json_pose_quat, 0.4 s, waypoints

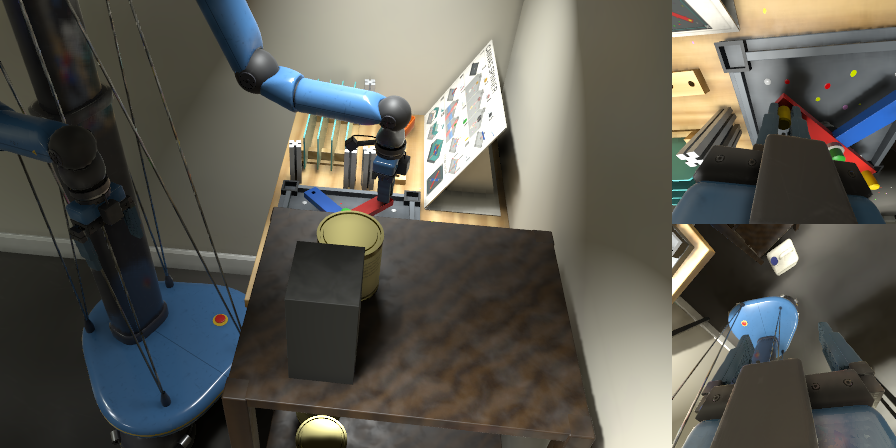R 233 -215 190, 14 0 -99, 0 -100 0, 94. L 531 318 95, 0 0 -100, 22 -98 0, 18. Base. Camera 1025 -688 1043, -39 62 -69, 84 55 2
{"right": {"position": [0.233, -0.215, 0.190], "rotation": [0.000, 0.997, 0.002, 0.072], "gripper": 0.094}, "left": {"position": [0.531, 0.318, 0.095], "rotation": [0.001, -0.994, -0.110, 0.001], "gripper": 0.018}, "base": [0.000, 0.000, 0.000]}

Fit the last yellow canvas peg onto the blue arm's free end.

{"left": {"position": [0.531, 0.318, 0.096], "gripper": 0.031}}
